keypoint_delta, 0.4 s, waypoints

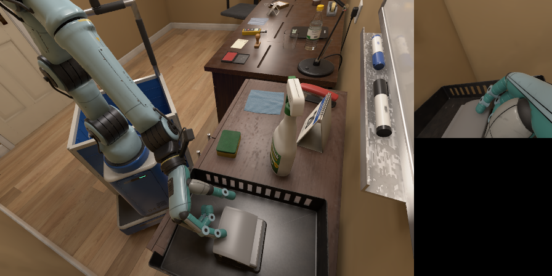R -31 475 165, 75 59 -31, -33 -7 -94, 55, tips 24 -13 147, 27 79 149, 6 40 106, -11 37 101, -32 68 134. Camera 1336, -10 74 67, 99 13 0

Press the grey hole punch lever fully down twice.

R503466499498505511495509502t500500500i497501501m500501501r500500500l499502500
